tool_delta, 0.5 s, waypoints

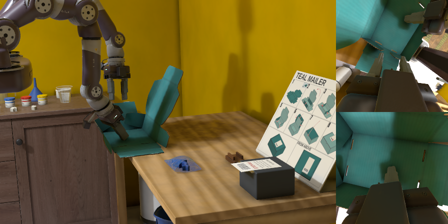R -185 522 2020, 44 84 32, 58 0 -81, 0. L -213 402 2170, 1 97 -24, -81 -13 -57, 47. Base. Camera 1322, -1 21 98, 100 4 0

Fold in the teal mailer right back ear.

R494499508500498500501 L537503580508494540507 B500500500
